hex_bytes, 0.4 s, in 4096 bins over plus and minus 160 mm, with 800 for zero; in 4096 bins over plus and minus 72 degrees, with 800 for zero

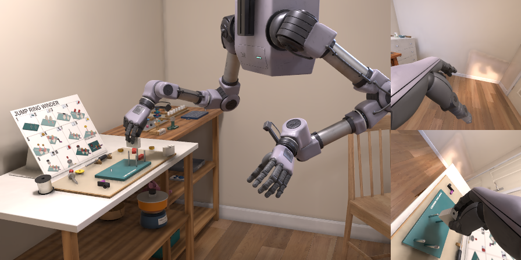R -254 484 1834, -29 95 12, -42 -1 -91, 14, tips 15 33 124, 22 62 125, 5 62 125, -12 42 56, -28 39 51. L 156 454 1234, -70 69 -18, -8 18 98, 96, tips 15 12 123, 26 -105 124, 5 -106 125, -16 -106 122, -40 -102 103. Base. Camera 619, 0 24 97, 100 2 0

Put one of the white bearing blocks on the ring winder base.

82287384D7FA7FE7BCFE9800800800800800800800800800800800800800800800800800800800800800000800800800800800800800800800800800800800800800800800800
